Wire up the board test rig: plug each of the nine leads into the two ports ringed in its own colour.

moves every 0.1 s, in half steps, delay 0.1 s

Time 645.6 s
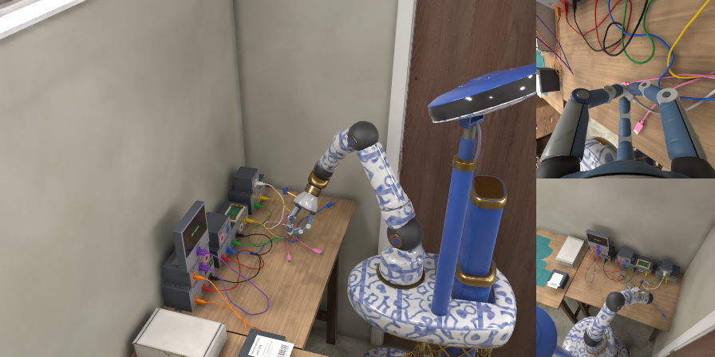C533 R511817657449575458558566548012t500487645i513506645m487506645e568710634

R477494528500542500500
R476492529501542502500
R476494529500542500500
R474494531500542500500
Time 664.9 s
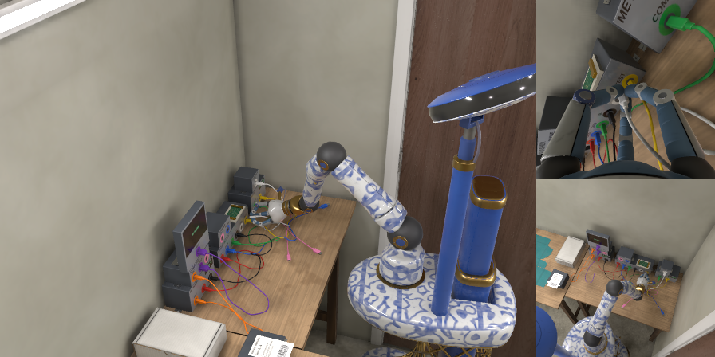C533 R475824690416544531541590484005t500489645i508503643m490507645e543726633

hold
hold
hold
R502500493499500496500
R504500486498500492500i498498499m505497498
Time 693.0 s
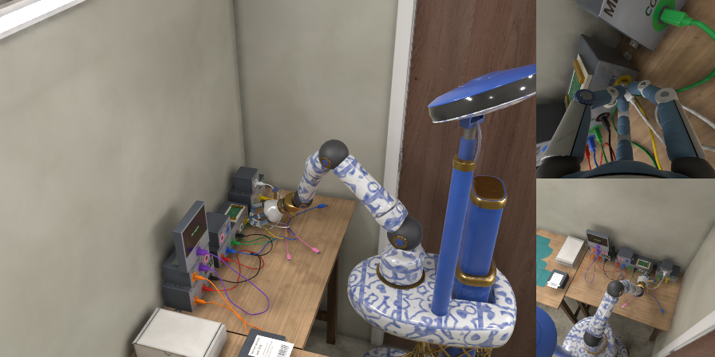C533 R473828692421554530550584480007t500491644i513504646m489502646e545726634

R502508499504500511500
R500506500502500508500t500501500i493500498m506503498
hold
R500504500
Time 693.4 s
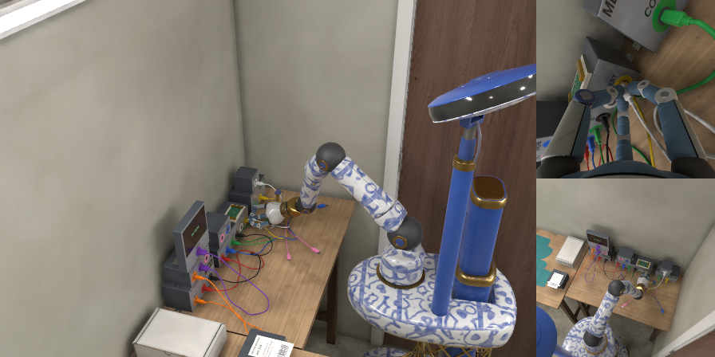C533 R474829692418547532544588483008t500490645i513504646m488501646e542729635

Rm507503498
Ri494500498m505501498
R500502500496500501500i497500499m503501499
R501500502490500503500t500499500i501500500m500501500
R501498502487500504500i501501500m499501500
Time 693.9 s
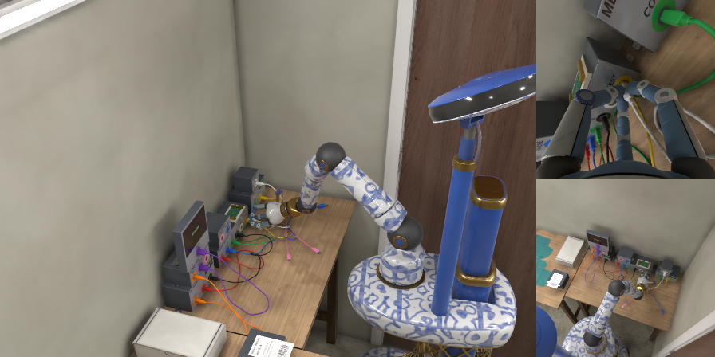C533 R474829692417547531543588481008t500490645i513503646m488501646e543729636

R501498502486500502500t500498500i501501500m499501500
R501498502490500503500
hold
hold
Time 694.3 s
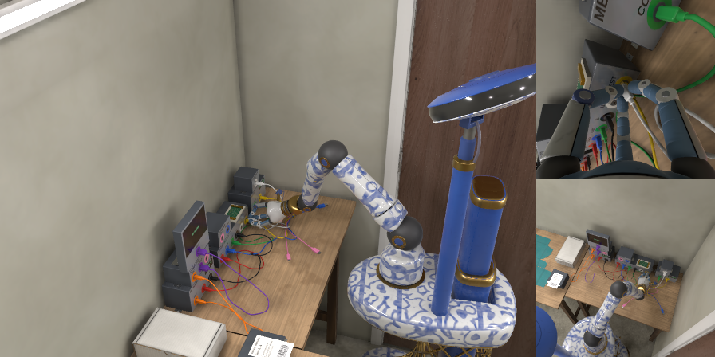C533 R474828692416547528540588474011t500488645i515504646m486502646e545728638

hold
hold
R499500498500504500500t500498500i502501500m498501500
R499502496499506498500
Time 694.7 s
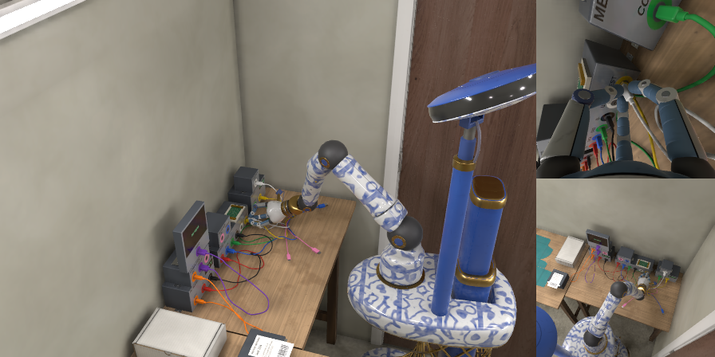C533 R474828692416547528540588474011t500488645i515504646m486502646e545729639

R499502496499506498500
hold
R500498500t500499500i500501500m499501500
Rt500498501i499502500m500503500
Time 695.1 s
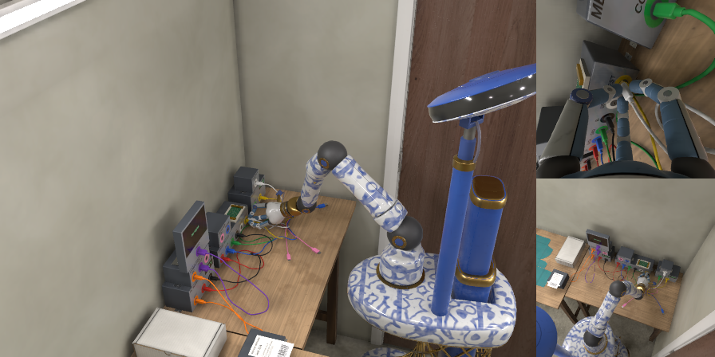C533 R474829692417547530540587473015t500486645i517505646m485503646e544728637

Rt500497501i498503500m502504500
Rt500501500i494500498m506501499
Rt500500501i498501500m502502501
Rt500501500i498500499m501500500
Rt500503498i494497497m505498497
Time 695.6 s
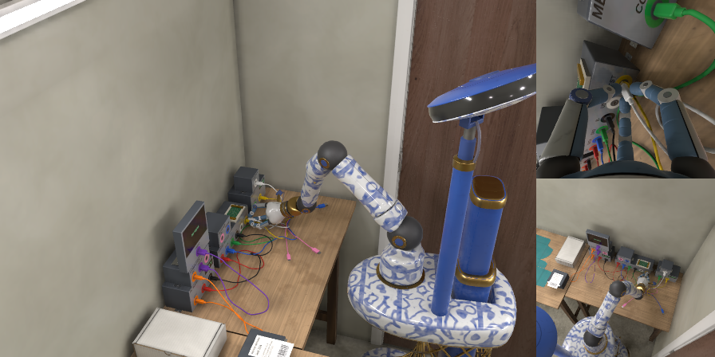C533 R474829692417547530540587473014t500485646i514507646m487506646e544728637

Rt500507496i489494494m510495494
Rt500507496i489494494m510495494
Rt500505498m510496495
hold
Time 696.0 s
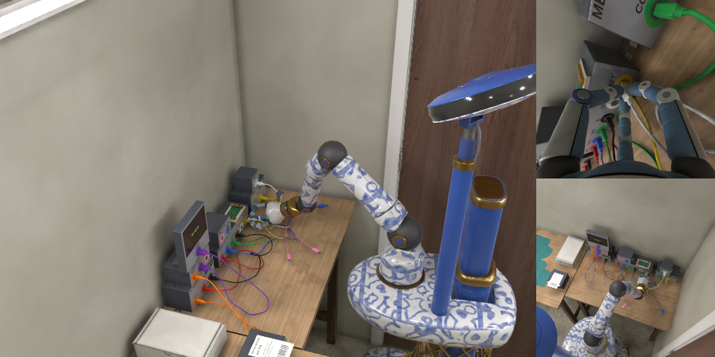C533 R474829692417547530540587473009t500489644i513505645m488505645e544728637

Ri489496495
hold
hold
hold
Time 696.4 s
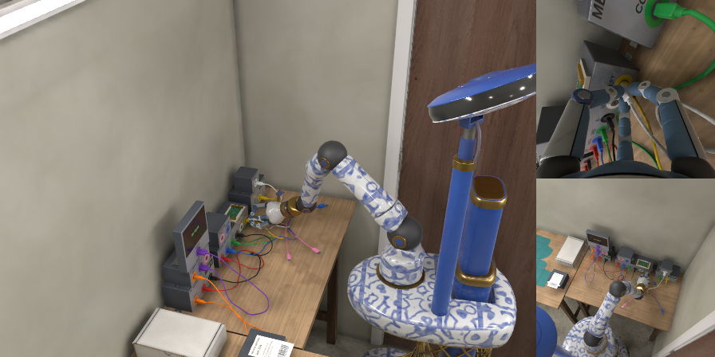C533 R474829692417547530540587473009t500489644i513505645m488505645e544728637

Ri489497495
hold
hold
R499494498503498501500
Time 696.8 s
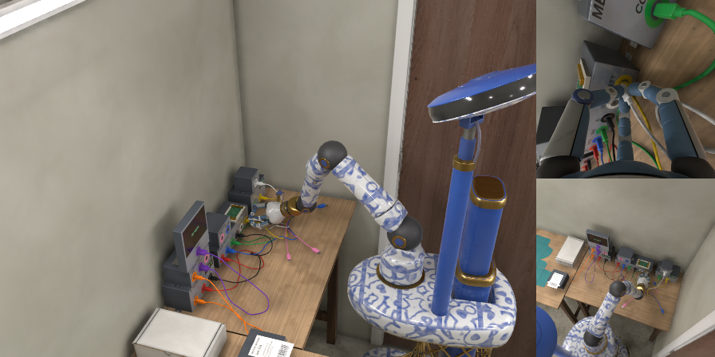C533 R474829692417547530540587473009t500489644i512506645m488505645e544728637

R501490497504498501500
R500488494504498499500
R498490488506498498500
R498492482506496498500m511498495
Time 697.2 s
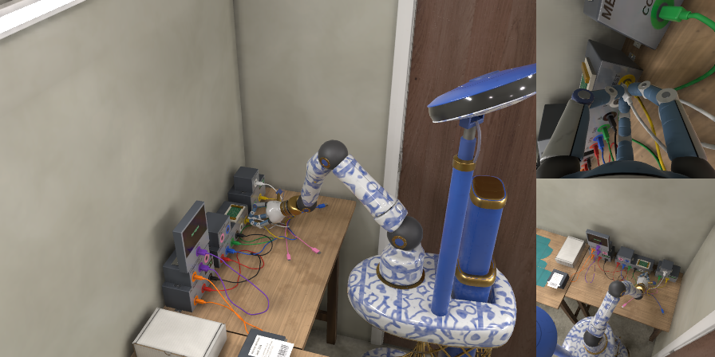C533 R474827691417547530541588475009t500489644i512506645m488505645e544727636

R498496480508496498500
R495498477508498498500
R493504473508498499500
R492508473508496499500i488497494
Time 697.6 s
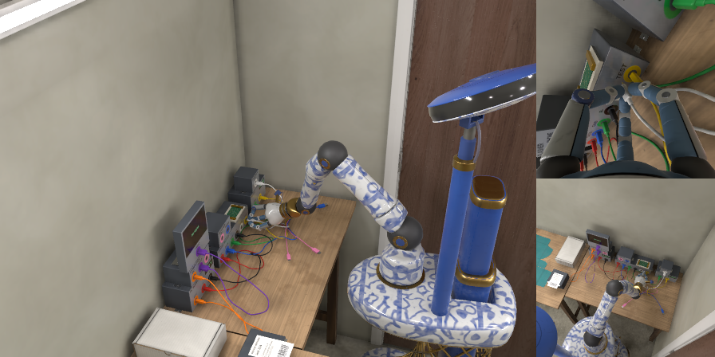C533 R473826687417547531543588480009t500489644i513506645m488505645e544726633

R492512475508496498500t500503499
R491514480508498498500t500504498i489495494m510496495
R493514483506498498500
R493514490506498498500
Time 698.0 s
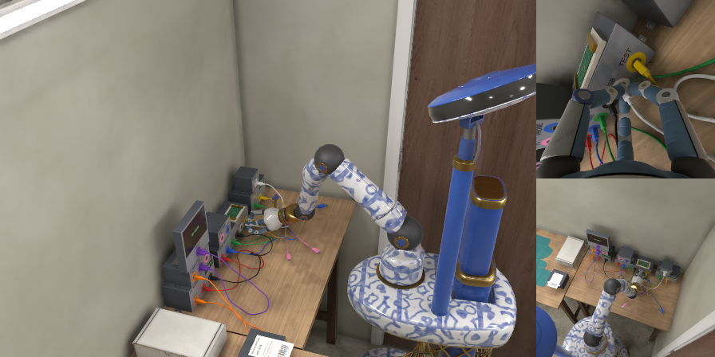C533 R471828682417546532544589487009t500490644i513505645m488505645e541727629

R494512494504498499500
hold
hold
hold
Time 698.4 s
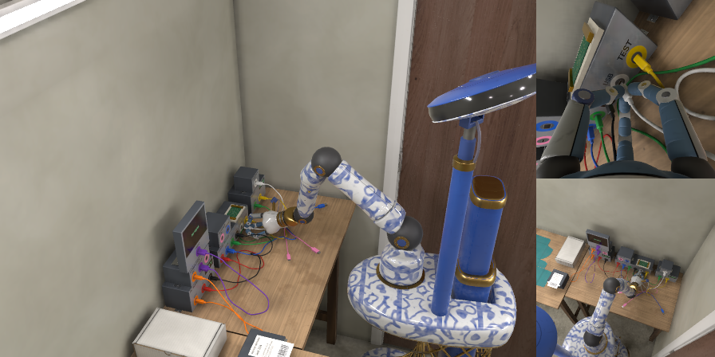C533 R470830680417546532545589489009t500490644i513505645m489505645e539729628

R498504501498502501500
R496506501
R496504501498502501500
R496502501
R496500501
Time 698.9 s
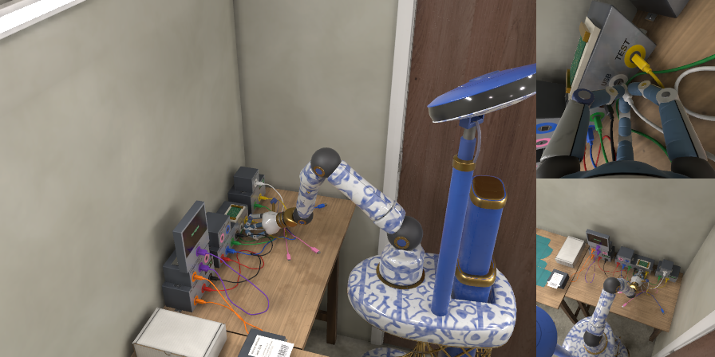C533 R469831681417546532544589488009t500490644i513505645m489505645e538730629

hold
hold
hold
R498498501501500502500
R498498501501500504500
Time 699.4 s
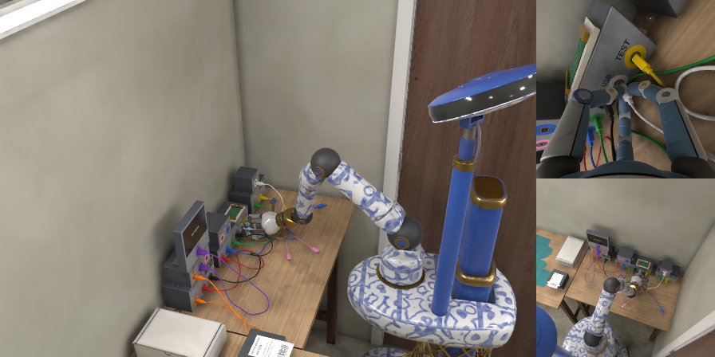C533 R469831681417546533544589488009t500490644i513505645m489505645e538730629

hold
hold
hold
R497500499t500506497i487495493m512495494
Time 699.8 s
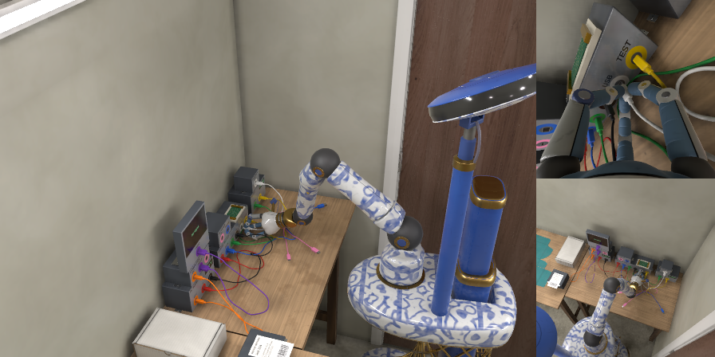C533 R469831681417544533543590488008t500490644i513505645m489505645e538730629

R496498499i486494493m512494494
hold
R494498502
R492500502m513495493
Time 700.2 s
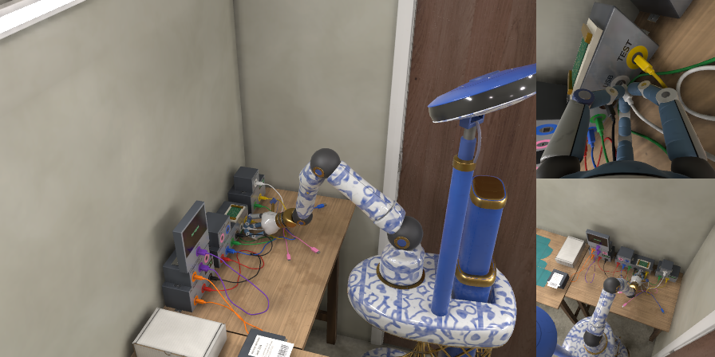C533 R469831681417544533543590488008t500490644i513505645m489505645e538730629

R492500502
R492498502
R490498503
hold
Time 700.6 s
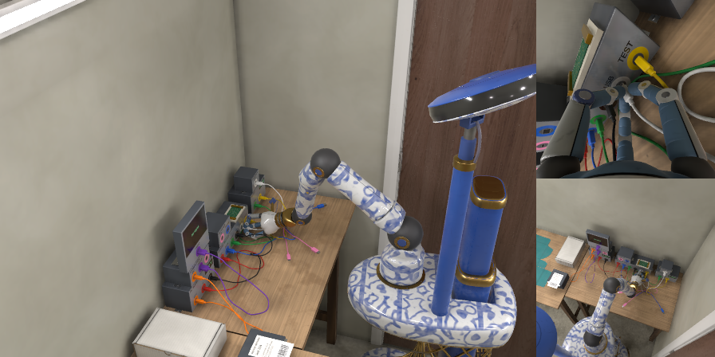C533 R468831681417544533543589488007t500491643i513505645m489505645e538730629

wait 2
R492500502t500506497i483492490m515493491
Rm516492491
R490500503t500506497
R490500503t500506497
R490500503i483492490
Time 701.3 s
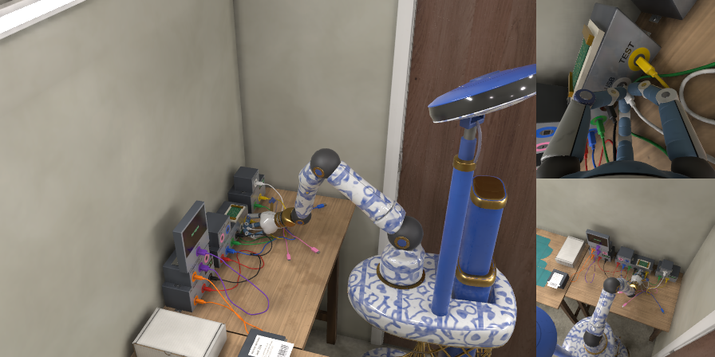C533 R467831681417544533543589488005t500493642i512505645m489505644e537730629

R489500504
hold
hold
hold
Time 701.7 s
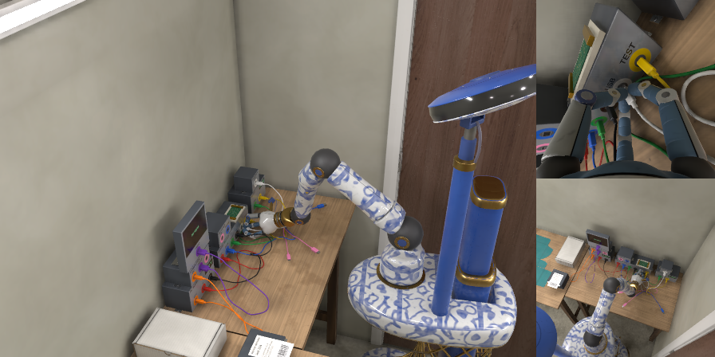C533 R467831681417545533543589488004t500495641i512505645m489504644e537730629

R490500503501494502500t500506497i479490487m520491488
R491500505501492502500t500507496i478489486m521490486
R490500503500502500500
R489500499499514498500
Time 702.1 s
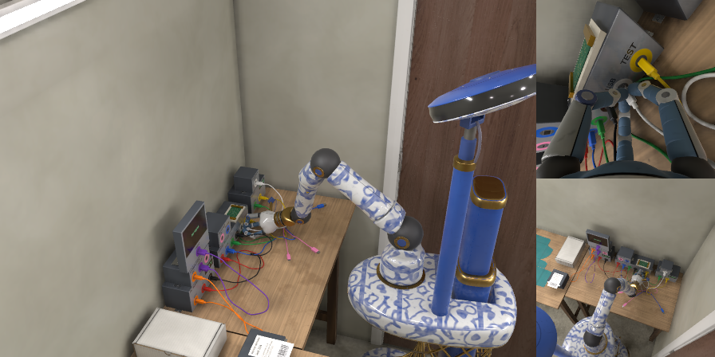C533 R467831681416544531543590489003t500496641i512505645m489504644e538731630

R490500501499504498500
R491500505499490498500
hold
R492500502500502500500
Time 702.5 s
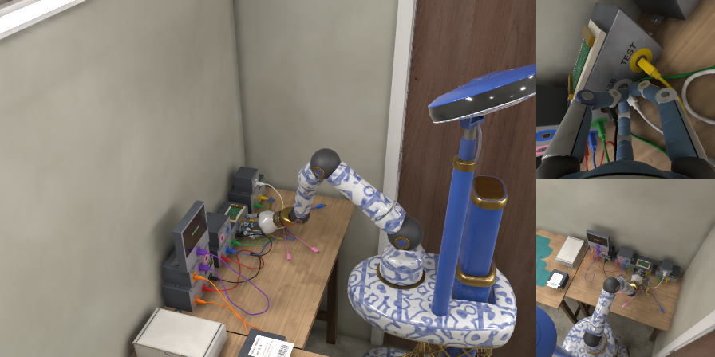C533 R467831681417546532544589488003t500497640i512504645m489504644e538730629

hold
hold
hold
R498500501500500500500
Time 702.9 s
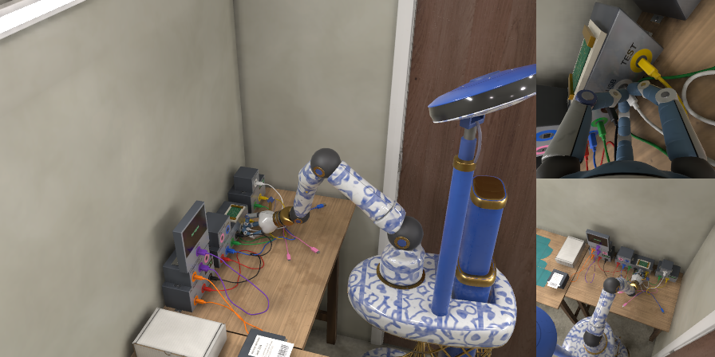C533 R466830681417546533544589488002t500497640i512504645m489503644e538730629

hold
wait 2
R500500500
hold
hold
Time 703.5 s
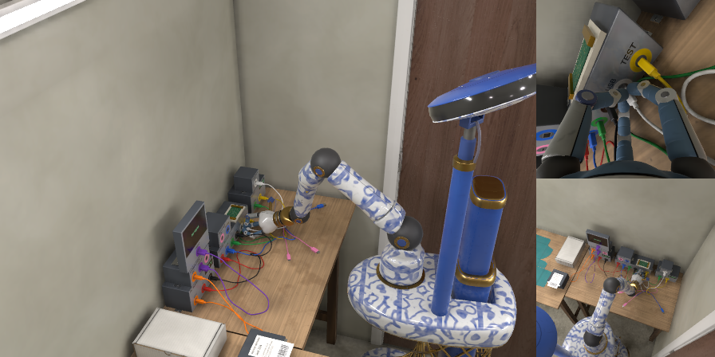C533 R467830681417546533544589488002t500497640i512504645m489503644e538730629

hold
R498500501m520492487
R494500502t500499500i485495491m514496492
R492500502t500489504i497502498m501503499
R492500502t500483506i505506501m493507502
Rt500483506i506507502m492508503
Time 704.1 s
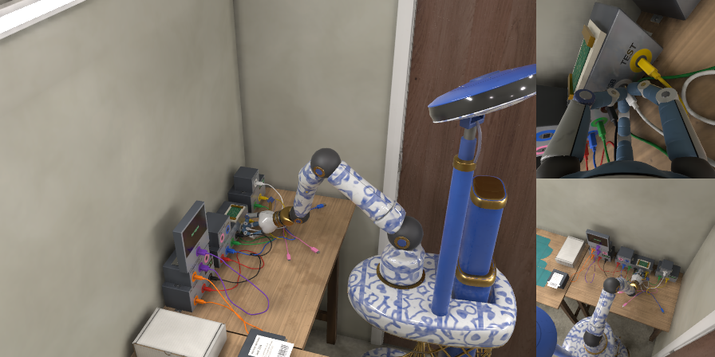C533 R466831682417546533544589488008t500491642i513505644m488504644e538730629

Ri507506503m492507503
Rt500489504i505505502m496503501
Rt500488505i504504501m499501500
Rt500486505
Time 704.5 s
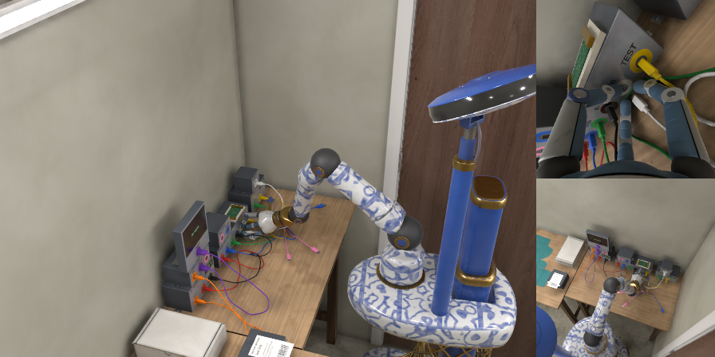C533 R466831682417546532545589488023t500486643i519512647m481511647e538730629

R498498501t500485505m501499500
R498498501t500484506i501501500
R498498501t500484506
R498498501t500484506i500499500
R500498500t500483505
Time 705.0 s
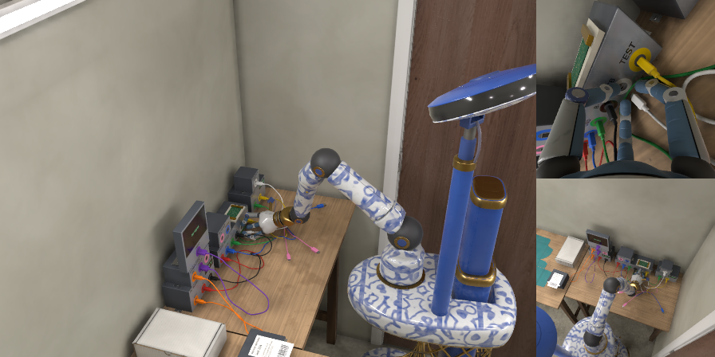C533 R467831681417546532545589488026t500483645i520512647m481511647e538730629

R504498499t500483505i499499500
R508498498501500502500
R510498497i499500500
R511498496501500504500i499500500
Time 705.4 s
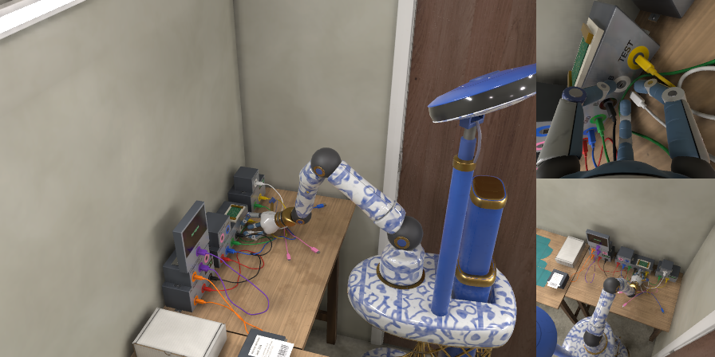C533 R468831681417546532544589488030t500475648i519511647m482510647e538729629

R513500496t500495502
R516502497t500500501
R516502497501500502500t500510498
R511506496501500504500t500511497
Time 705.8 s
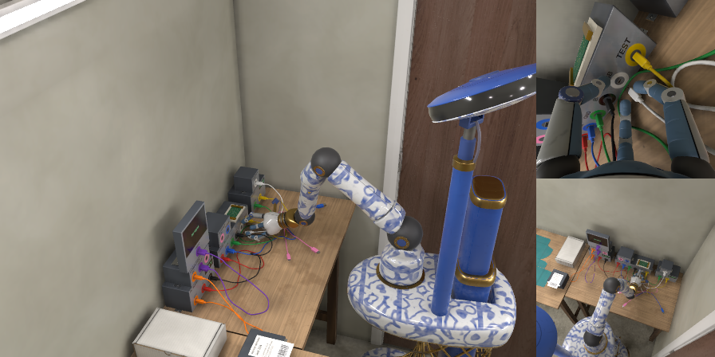C533 R471831680416544533543590489035t500467650i518511647m482510647e538729629

R508512498502500506500t500509497
R506514498502500506500t500505498
R506514498502500506500
Rm500503500
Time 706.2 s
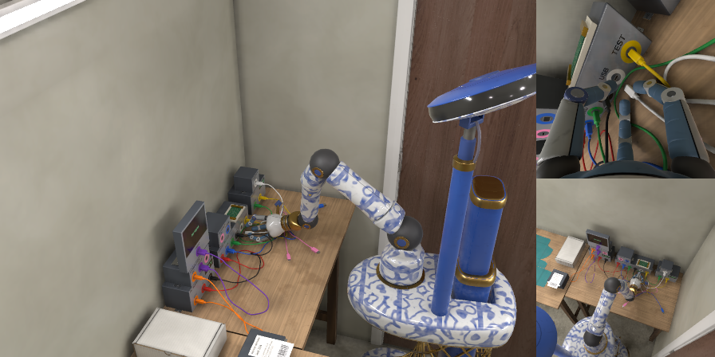C533 R473832679415541533539591490026t500478647i518510647m481508646e537731630

hold
Ri499504500
Rm499507501
Rt500502500i498502500m501505501
R500502500498498494500t500501500i498503501m500506502
R500500500496494489500i498504501
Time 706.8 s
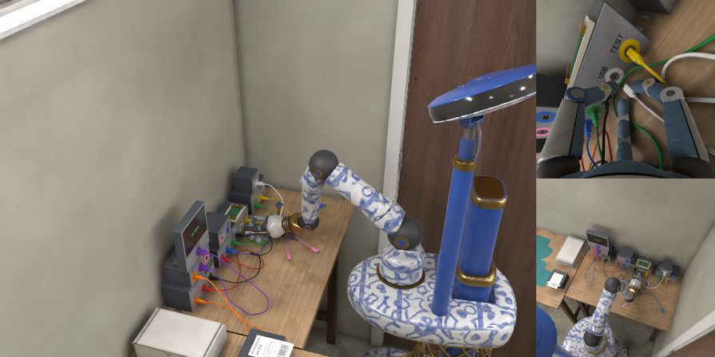C533 R473833679414539533538592490024t500479647i518508646m482506646e536732630

R498496501495492483500m501508502
R496494501491490480500i499503500m501507501
R492492502491490478500m501507501
R491494505492488475500m501505500
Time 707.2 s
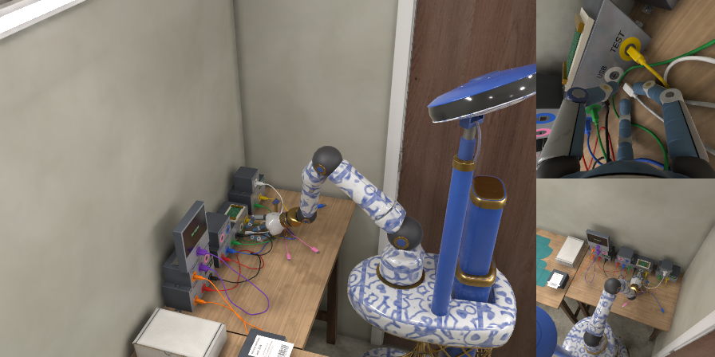C533 R473832679418550527548587488024t500480647i516512647m483510647e540728630

R491496505492488475500i501500500m500502500
R491496505492488475500i501499500
R491498505492488475500i501498500m499500500
R491500505493490477500m499498500
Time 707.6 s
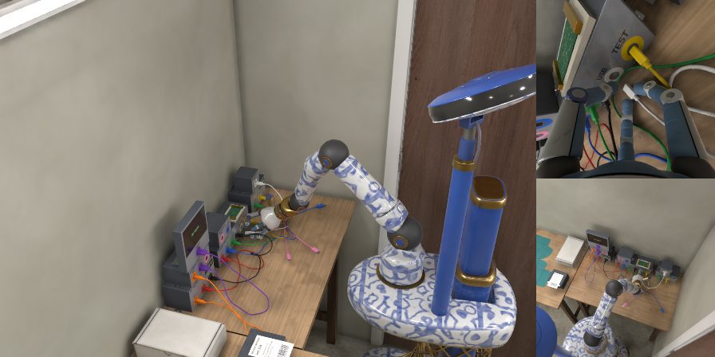C533 R471832679426565517564576488025t500480647i517512647m483513647e545724633

R492502502495492483500
R496504501496494487500i500498500m500498500
R498504501498496492500
R501504502i501499500
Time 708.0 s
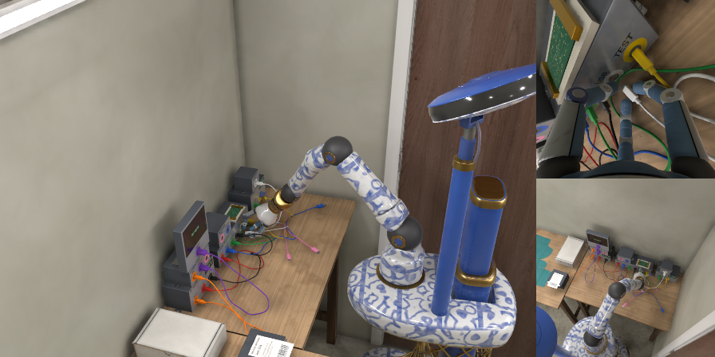C533 R470833680434575510574567489024t500480647i517510647m483511647e548724636

Ri501500500
Rm500501500
hold
Ri502501500
Rt500504500i498499500m503500500
R498504501t500504499i496498499m504499499
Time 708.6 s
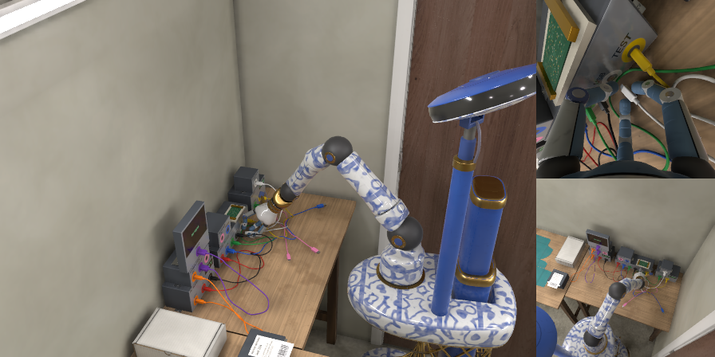C533 R470833680435575510575566489023t500480647i517509646m483509647e548724637

Rt500505498i494497498m506497498
R498504501t500504498i494497498m506497498
Rm505498498
Ri497499499
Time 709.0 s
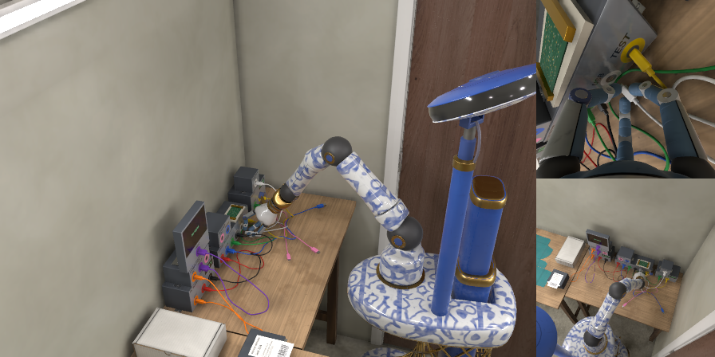C533 R470834680435576510575566489013t500485645i513506645m487506645e548724637

R500502500t500501500i496499499
hold
hold
Rt500501500
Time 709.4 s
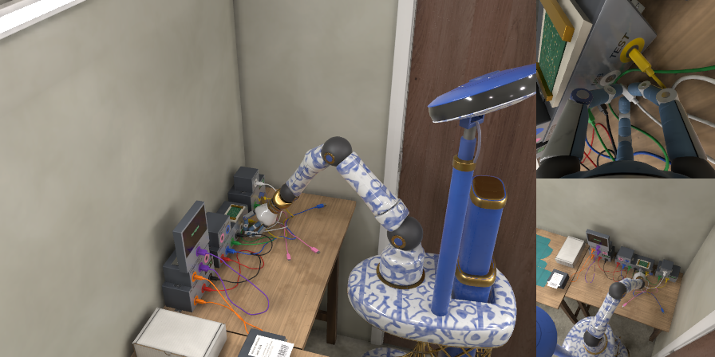C533 R470834680435575510575566489012t500487645i512505645m487506645e548725637

Rm505499499
hold
Rt500501500
Ri495499498
hold
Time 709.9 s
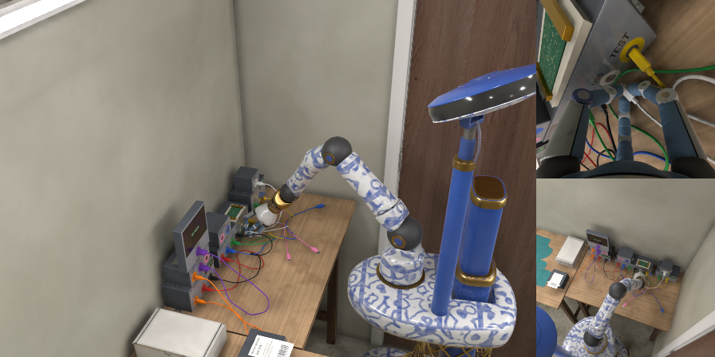C533 R470834680435575510575566489010t500488645i513505645m487505646e548725637

Rt500501500m505499498
hold
hold
Rm506499498
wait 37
R498502501
hold
hold
hold
R500498500
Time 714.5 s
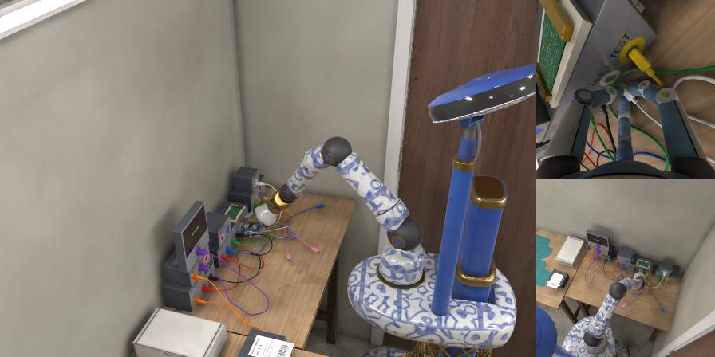C533 R470834680435575510575566489009t500489645i513505645m487504646e547725637

R502494499
R504490499
R508488499
R509488501
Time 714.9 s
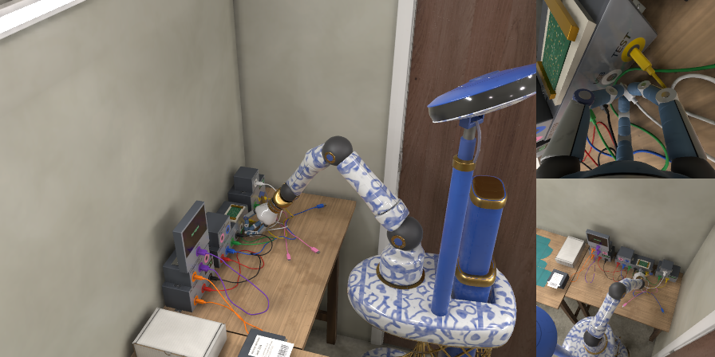C533 R470833680435576510575566489009t500489645i513505645m487504646e548724637

R509486501
R505488503
R503492501
R501496502
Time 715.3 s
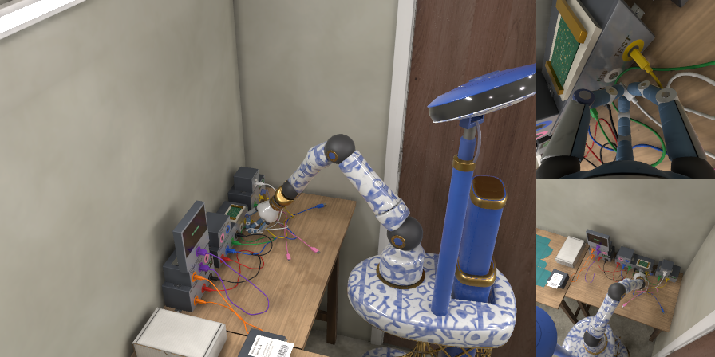C533 R472830680435575510575566489009t500489645i513505645m487504646e550722636

hold
hold
hold
R500494500500502500500
R503488501499504503500i495499499m505500498
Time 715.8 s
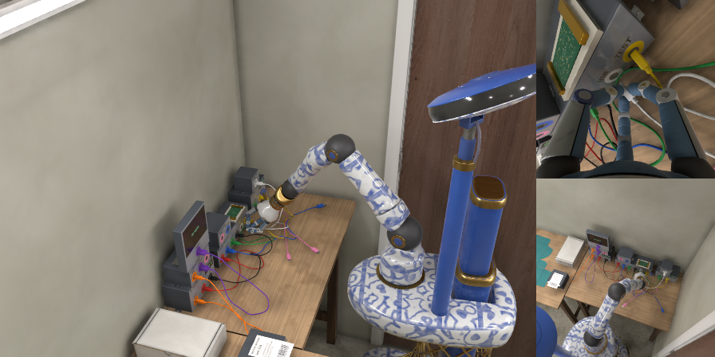C533 R472830681435575510575566489009t500489645i513505645m487504646e550722636

R503484503499506503500
R505482509499508503500
R504482513499510503500
R506484519499512504500
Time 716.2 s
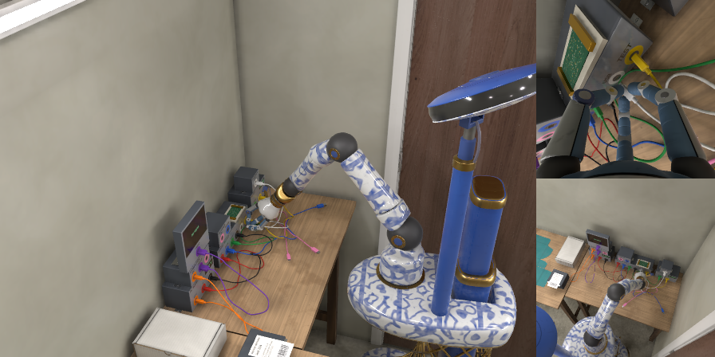C533 R473827682434574512573567485010t500489645i513505646m487505646e552720635

R505488523499512504500
R506490525497512503500
R504494526497512503500
R504498526499510504500
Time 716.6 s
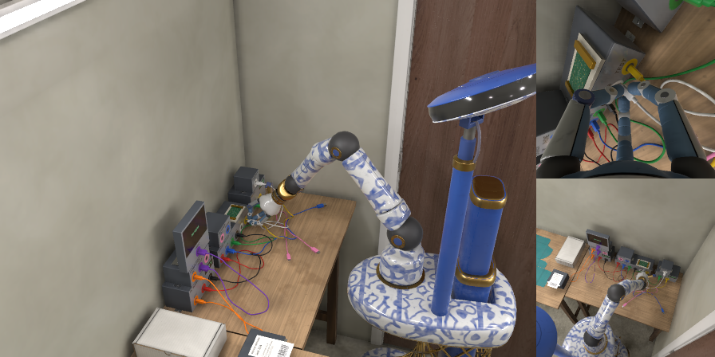C533 R474824687434573517569568478010t500489645i513505646m487505646e553719635

R501502523499510504500
R500504519499510503500
R500506513499508503500
R501506508499506503500
